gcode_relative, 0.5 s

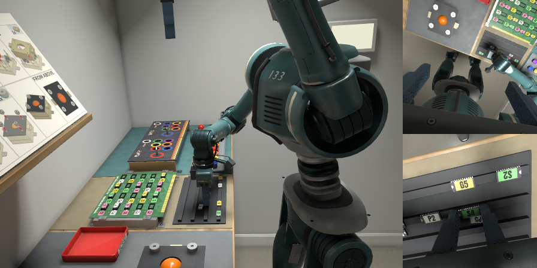R 288 -164 897, 0 0 -100, 14 99 0, 31. L 353 0 1438, 0 0 -100, 0 -100 0, 110. Base. Camera 339 830 1482, -5 -94 -34, -100 7 -7

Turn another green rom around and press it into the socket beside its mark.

T1 G91 G1 X40.1 Y-45.0 Z31.7 A0.0 B-0.1 C41.3 S14.5
